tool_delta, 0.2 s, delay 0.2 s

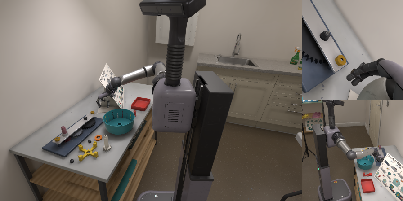R -306 582 985, 1 100 0, -99 1 12, 42, tips 12 12 104, 20 66 106, 6 67 105, -8 34 55. Base. Camera 688, 2 47 88, 100 -3 0

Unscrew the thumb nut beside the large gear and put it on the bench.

R526555498499501543500t500500500i500500500m500500500r500500499 B500500500
